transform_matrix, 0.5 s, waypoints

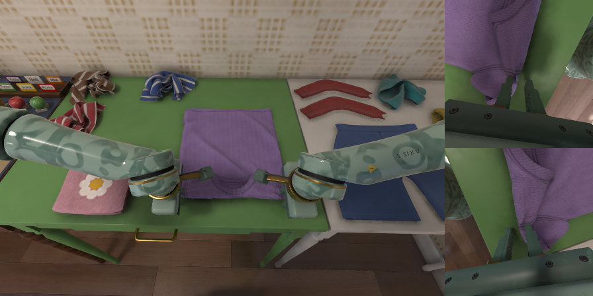R 379 -159 832, 24 -1 -97, 97 0 24, 22. L 385 114 832, 24 0 -97, -97 0 -24, 22. Base. Head 0 52. Camera 159 0 1323, 61 0 -79, 0 -100 0
right matrix: -0.003 0.970 0.241 0.379 1.000 0.005 -0.006 -0.159 -0.007 0.241 -0.970 0.832; gripper: 0.022
left matrix: 0.003 -0.971 0.240 0.385 -1.000 -0.003 -0.002 0.114 0.002 -0.240 -0.971 0.832; gripper: 0.022
base: 0.000 0.000 0.000
head: 0.002 0.909

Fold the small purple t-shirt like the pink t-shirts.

right matrix: -0.005 1.000 0.006 0.341 1.000 0.005 -0.007 -0.159 -0.007 0.006 -1.000 0.834; gripper: 0.030
left matrix: 0.002 -1.000 0.014 0.347 -1.000 -0.002 -0.002 0.115 0.002 -0.014 -1.000 0.834; gripper: 0.030
